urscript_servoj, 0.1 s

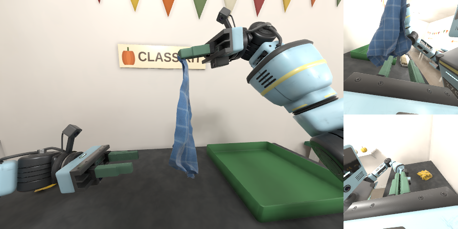R joints 145 19 -41 52 -50 87 -36, 568 -70 459, -10 97 -20, 99 11 0, 2. L joints 150 50 -112 106 27 44 -106, 519 64 206, -6 -100 8, -100 6 1, 41. Torso joints 218. Base. Head -6 12. Camera 264 -9 370, 97 -10 -20, -10 -99 0
servoj([2.5328, 0.3306, -0.7178, 0.9011, -0.8705, 1.5102, -0.6224]) # right
rq_move(249) # right
servoj([2.6172, 0.8808, -1.9594, 1.8413, 0.4755, 0.7667, -1.8566]) # left
rq_move(159) # left
set_torso([0.218])
set_base([0.000, 0.000, 0.0000])
set_head([-0.1004, 0.2017])

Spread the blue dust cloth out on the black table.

rq_move(242) # right
servoj([2.6146, 0.8799, -1.9538, 1.8513, 0.4771, 0.7547, -1.8586]) # left
set_base([0.000, 0.000, 0.0001])
set_head([-0.1003, 0.2027])
